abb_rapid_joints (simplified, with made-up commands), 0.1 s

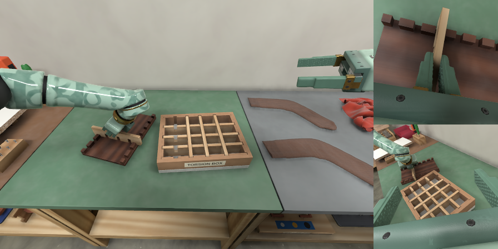R joints 71 50 -36 91 -79 74 -65, 581 -184 855, 28 93 -24, 96 -29 -1, 110. L joints 109 40 -123 93 -149 115 104, 535 379 589, 5 65 -76, 100 -8 0, 10. Torso joints 277. Base. Head 11 43. Camera 173 16 1018, 72 14 -68, 19 -98 0
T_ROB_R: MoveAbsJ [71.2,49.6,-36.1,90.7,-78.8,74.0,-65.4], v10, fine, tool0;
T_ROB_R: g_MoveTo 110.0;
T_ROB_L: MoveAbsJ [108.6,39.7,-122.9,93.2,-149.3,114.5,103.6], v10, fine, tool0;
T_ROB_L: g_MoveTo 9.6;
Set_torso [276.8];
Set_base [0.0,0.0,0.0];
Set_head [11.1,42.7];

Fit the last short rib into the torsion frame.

T_ROB_R: MoveAbsJ [71.2,49.7,-36.1,90.7,-78.8,74.0,-65.4], v10, fine, tool0;
T_ROB_L: MoveAbsJ [110.1,40.2,-123.2,94.1,-149.0,115.4,102.8], v60, fine, tool0;
T_ROB_L: g_MoveTo 0.0;
Set_base [0.2,-0.1,0.0];
